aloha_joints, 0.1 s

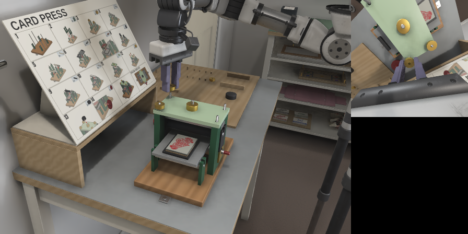R joints 5 103 -81 89 -77 99 -72, 650 354 205, 0 0 -100, 37 93 0, 24. Torso joints 618. Base. Camera 357 1095 550, 30 -82 -48, -93 -37 4
[0.094, 1.794, -1.409, 1.561, -1.345, 1.726, -1.262, 0.22, 0.618, 0.000, 0.000, 0.000]

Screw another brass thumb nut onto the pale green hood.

[0.094, 1.792, -1.410, 1.562, -1.345, 1.726, -1.261, 0.11, 0.618, 0.000, 0.000, 0.000]
